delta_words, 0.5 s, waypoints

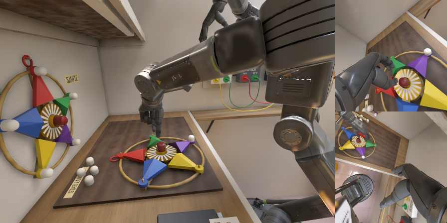R 215 -61 741, 40 91 -7, -89 40 23, 96, tips 15 -12 123, 21 106 124, 4 106 125, -13 107 122, -28 104 102. L -47 246 531, 0 100 1, 20 1 -98, 32, tips 15 -23 124, 24 -70 125, 6 -70 125, -10 -41 67, -21 -39 60. Base. Camera 1211, -1 31 95, 100 4 0

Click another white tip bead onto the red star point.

R away 1 L left 178 down 14 near 84 tipnear 1 ccw 25t500500500i500500500m500500500r500500500l500500499 B500500500
